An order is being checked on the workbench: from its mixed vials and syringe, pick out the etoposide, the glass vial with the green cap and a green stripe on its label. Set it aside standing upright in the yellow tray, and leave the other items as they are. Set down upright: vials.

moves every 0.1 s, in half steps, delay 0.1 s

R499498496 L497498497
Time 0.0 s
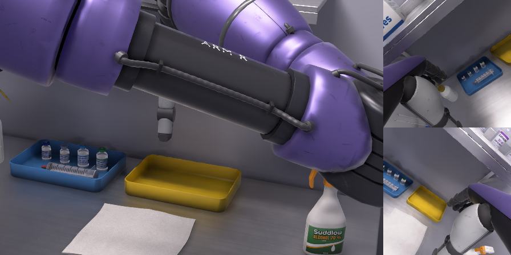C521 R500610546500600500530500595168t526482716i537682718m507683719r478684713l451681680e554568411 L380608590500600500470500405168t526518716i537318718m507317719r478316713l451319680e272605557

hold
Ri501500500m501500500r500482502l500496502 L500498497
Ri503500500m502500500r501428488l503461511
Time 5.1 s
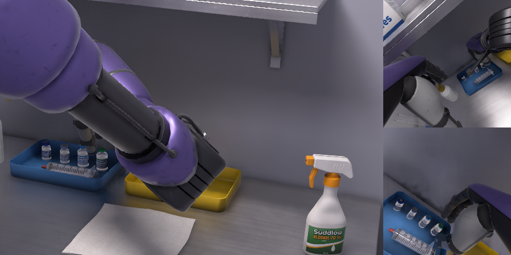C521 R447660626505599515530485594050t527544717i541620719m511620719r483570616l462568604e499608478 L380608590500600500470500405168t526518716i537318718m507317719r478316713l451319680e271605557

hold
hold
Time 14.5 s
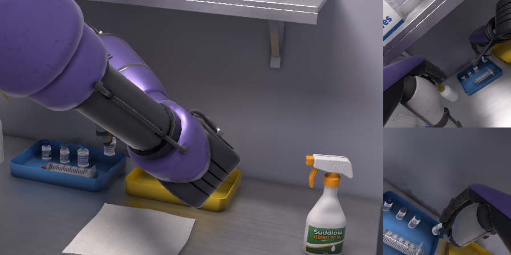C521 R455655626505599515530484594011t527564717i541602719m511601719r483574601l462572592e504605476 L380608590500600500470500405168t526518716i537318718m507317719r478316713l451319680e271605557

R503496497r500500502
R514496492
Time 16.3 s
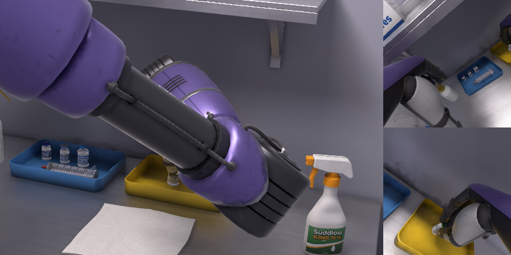C521 R497667610505599514530485594010t527565717i542602719m511600719r482574601l462572592e526602449 L380608590500600500470500405168t526518716i537318718m507317719r478316713l451319680e271605557

R499502496
hold
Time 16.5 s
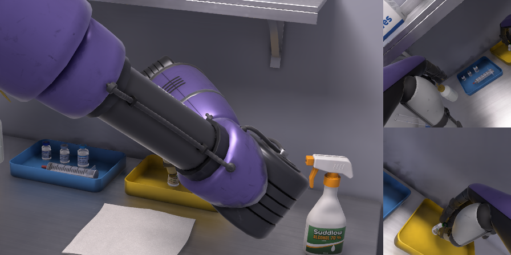C521 R497667610505599515530485594010t527565717i542602719m511600719r482574601l462572592e526602449 L380608590500600500470500405168t526518716i537318718m507317719r478316713l451319680e271605557

hold
R500498497
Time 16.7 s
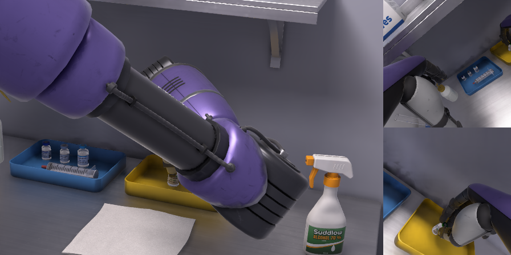C521 R497667610505599515530484594010t527565717i542602719m511600719r482574601l462572592e526602449 L380608590500600500470500405168t526518716i537318718m507317719r478316713l451319680e271605557

hold
R499498499
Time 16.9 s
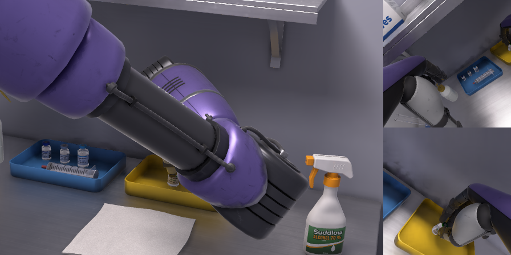C521 R497667610505599515530484594010t527565717i542602719m511600719r482574601l462572592e526602449 L380608590500600500470500405168t526518716i537318718m507317719r478316713l451319680e271605557

hold
Rt499503499
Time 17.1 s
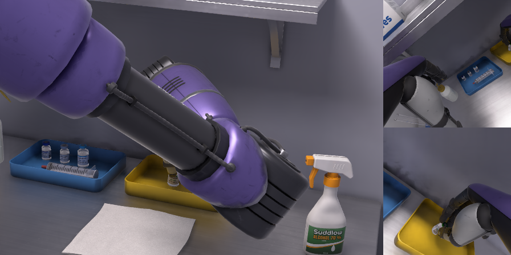C521 R497667610505599515530485594010t527565717i542602719m511600719r482574601l462572592e526602449 L380608590500600500470500405168t526518716i537318718m507317719r478316713l451319680e271605557

Rt500501500i500499500m500499500l500500499
Rt500499500i500501500m500501500l500500501
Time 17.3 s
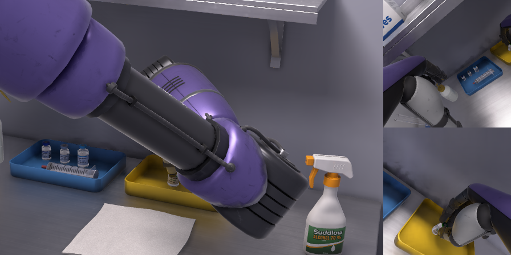C521 R497667610505599515530485594010t527565717i542602719m511600719r482574601l462572592e526602449 L380608590500600500470500405168t526518716i537318718m507317719r478316713l451319680e271605557

Rt500498500i500502500m500502500l500500501
Rt500497500i500503500m500503500r501500500
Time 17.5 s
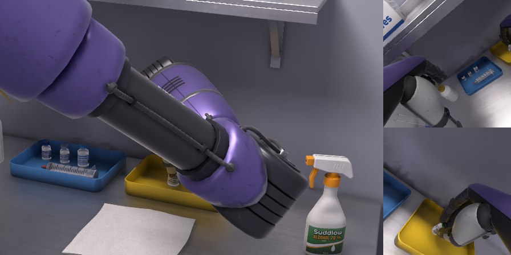C521 R497667610505599515530485594011t527564717i542603719m511600719r482574601l462572591e526602449 L380608590500600500470500405168t526518716i537318718m507317719r478316713l451319680e271605557

Rt500496500i500504500m500504500
Rt500492500i500507500m500507500r501497504l500499503
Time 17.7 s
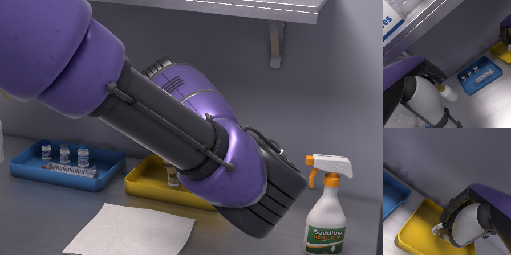C521 R497667610505599515530485594014t527563717i542604719m511602719r482574601l461572592e526602449 L380608590500600500470500405168t526518716i537318718m507317719r478316713l451319680e271605557

Rt500493500m500506500r500497508l499500505
Rt500495500i500504500m500504500r500499507l501497508
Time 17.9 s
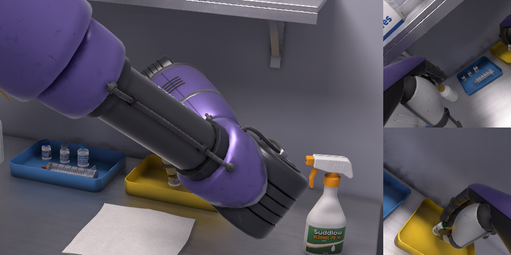C521 R497667610505599515530485594021t526559717i542608719m511606719r483573602l461572593e526602449 L380608590500600500470500405168t526518716i537318718m507317719r478316713l451319680e271605557

Ri500501500r500500506l501499505
Rt500497500i500501500m500503500r499500504l501500503
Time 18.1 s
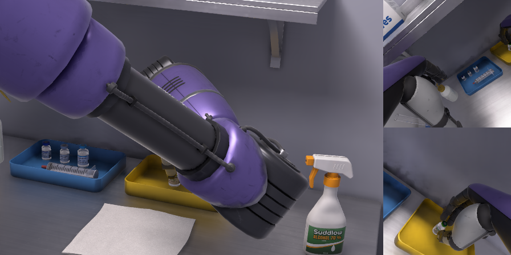C521 R497667610505599515530485594029t526555717i542611719m511609719r483571608l461571598e526602449 L380608590500600500470500405168t526518716i537318718m507317719r478316713l451319680e271605557

R500488497t500488500i500509500m500511500r499500504l501500503
R499474496t500486500i500512500m500514500r499500504
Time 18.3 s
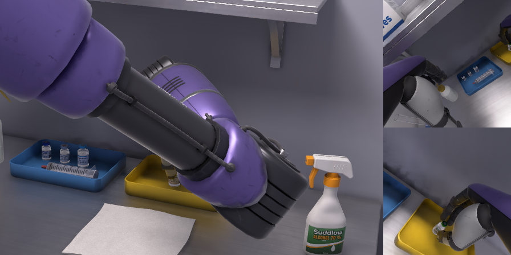C521 R497667610505599515530485594031t526554717i542612719m511610719r483571611l462570600e526602449 L380608590500600500470500405168t526518716i537318718m507317719r478316713l451319680e271605557

R495452483r500499503
R490436466l501499501
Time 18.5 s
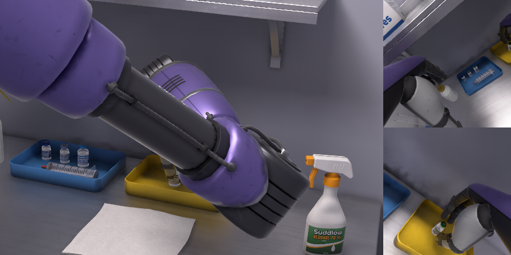C521 R497665610505599515530484594049t526544717i542620719m511620719r482571614l462570603e527602449 L380608590500600500470500405168t526518716i537318718m507317719r478316713l451319680e271605557

R482438443l501499501
R474452420e519486479
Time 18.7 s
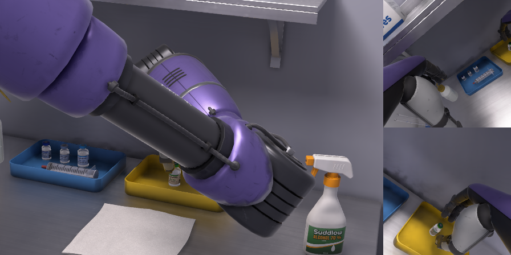C521 R497658607505599516531483594057t526541717i542623719m511624719r483570615l462569603e529600447 L380608591500600500470500405168t526518716i537318718m507317719r478316713l451319680e271605557

R471470412e519490471
R472480416e515492475
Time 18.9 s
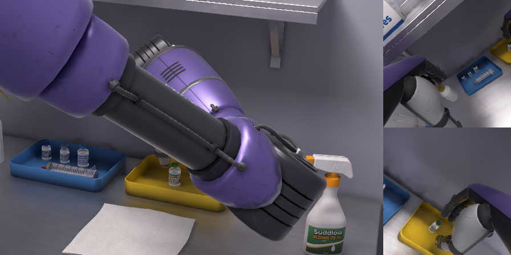C521 R494652599506598517531482594058t526540717i542624719m511624719r483570615l463569604e532599441 L380608590500600500470500405168t526518716i537318718m507317719r478316713l451319680e271605557

R479490434
R486494453
